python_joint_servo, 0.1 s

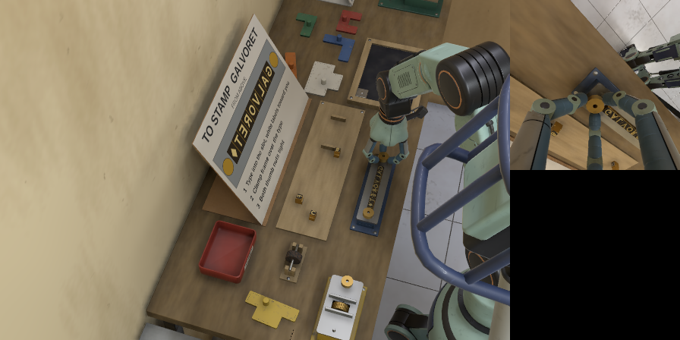R joints 39 17 120 10 36 -161, 298 -256 54, -1 0 -100, -42 91 1, 26, tips 0 -21 146, 18 10 147, -18 10 146. Torso joints 220. Base. Camera 62 769 1422, 29 -50 -81, -88 -48 -2
arm.servo_j([0.675, 0.301, 2.089, 0.174, 0.634, -2.808])
arm.gripper.move(0.026)
arm.move_thumb(0.000, -0.021, 0.146)
arm.move_index(0.018, 0.010, 0.147)
arm.move_middle(-0.018, 0.010, 0.146)
torso.move(0.220)
base.move(0.000, 0.000, 0.000)

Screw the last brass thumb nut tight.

arm.servo_j([0.677, 0.302, 2.087, 0.177, 0.635, -2.332])
arm.gripper.move(0.021)
arm.move_thumb(0.000, -0.017, 0.145)
arm.move_index(0.014, 0.008, 0.145)
arm.move_middle(-0.014, 0.008, 0.145)
